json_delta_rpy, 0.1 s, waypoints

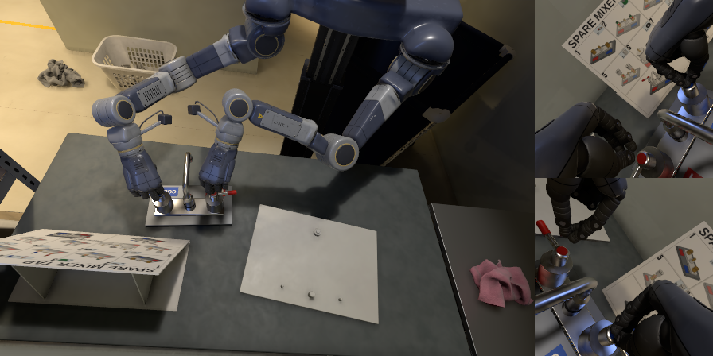R 514 -378 129, 1 1 -100, 73 68 1, 0, tips 14 40 124, 23 47 124, 6 50 124, -10 41 60, -22 41 54. L 464 -233 163, 0 0 -100, -99 13 0, 0, tips 15 -43 124, 24 -53 125, 6 -51 125, -10 -41 61, -21 -41 55. Base. Camera 805 -75 828, -52 -2 -85, -24 96 12

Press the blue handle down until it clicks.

{"right": {"position": {"x": 1.0, "y": -1.7, "z": 1.8}, "rotation": {"roll": 0.0, "pitch": 0.7, "yaw": -0.4}, "grip": 0.16, "thumb": {"thumb_x": 1.4, "thumb_y": -16.8, "thumb_z": 1.6}, "index": {"index_x": 3.3, "index_y": 22.7, "index_z": 3.8}, "middle": {"middle_x": 1.0, "middle_y": 21.6, "middle_z": 2.8}, "ring": {"ring_x": 0.1, "ring_y": -0.5, "ring_z": 3.6}, "little": {"little_x": 1.1, "little_y": -1.3, "little_z": 2.6}}, "left": {"position": {"x": -2.3, "y": 4.1, "z": 13.6}, "rotation": {"roll": -0.1, "pitch": 0.4, "yaw": 0.1}, "grip": 0.20, "thumb": {"thumb_x": 0.0, "thumb_y": 20.9, "thumb_z": 1.8}, "index": {"index_x": 1.4, "index_y": -17.1, "index_z": 2.3}, "middle": {"middle_x": 0.1, "middle_y": -20.4, "middle_z": 2.0}, "ring": {"ring_x": 0.0, "ring_y": 0.0, "ring_z": 1.1}, "little": {"little_x": 0.5, "little_y": 1.0, "little_z": 2.0}}}
